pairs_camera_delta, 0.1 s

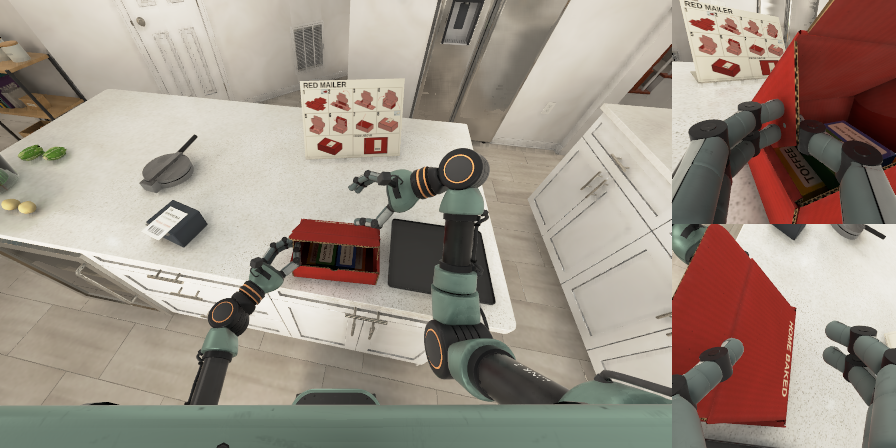R 53 -47 586, -73 20 65, -4 -97 25, 66, tips 0 -42 145, 12 41 147, -12 40 147. L -116 59 684, 54 -66 53, 84 40 -36, 0, tips 0 8 145, 12 -8 147, -12 -9 147. Base. Head 0 52. Camera 687, 0 -62 -79

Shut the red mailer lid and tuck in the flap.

R: position x=-1 y=+9 z=-2 rotation rx=-0.6 ry=+0.5 rz=+1.5 grip=-1 thumb thumb_x=+0 thumb_y=+0 thumb_z=+0 index index_x=+0 index_y=+0 index_z=-1 middle middle_x=+0 middle_y=+0 middle_z=+0 | L: position x=+1 y=+1 z=+2 rotation rx=-0.3 ry=+0.4 rz=+0.5 thumb thumb_x=+0 thumb_y=-27 thumb_z=-17 index index_x=+0 index_y=+21 index_z=-11 middle middle_x=+0 middle_y=+26 middle_z=-15 | base forward=+0 left=+0 turn_left=+0.0
